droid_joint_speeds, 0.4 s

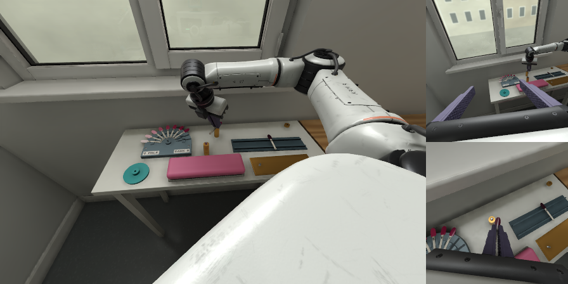R joints 96 53 -96 106 -110 104 122, 485 -363 106, 15 -44 -88, -95 -32 0, 6. L joints 25 52 48 144 -71 94 17, 327 237 367, 70 -64 -33, -67 -74 2, 128. Torso joints 277. Base. Head -40 45. Camera 133 -52 469, 55 -45 -71, -64 -77 0

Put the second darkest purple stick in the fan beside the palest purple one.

[0.14, -0.89, -0.31, -1.10, 0.41, -0.03, 0.48, 1.00, -0.01, -0.01, 0.00, 0.01, 0.00, 0.00, 0.00, 0.00, 0.002, 0.000, 0.000, 0.000, 0.00, 0.00]
